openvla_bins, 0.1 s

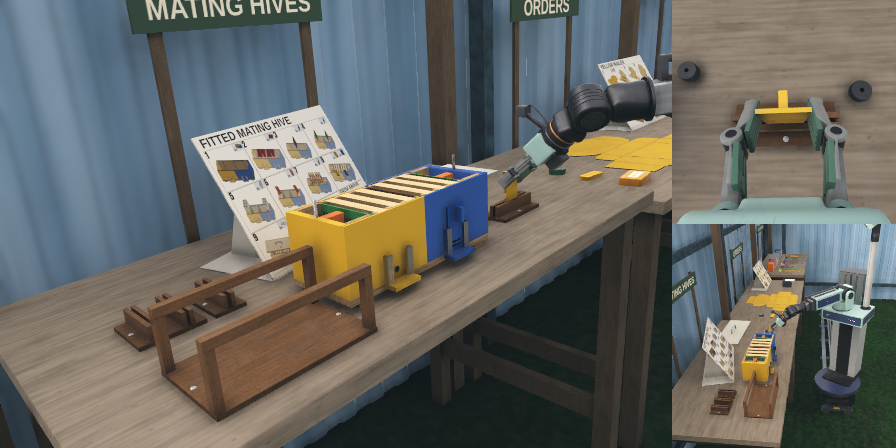R 392 -102 1236, -41 53 74, 74 -28 61, 45. Camera 408, -10 -95 -31

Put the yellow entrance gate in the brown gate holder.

128 128 128 128 128 128 164
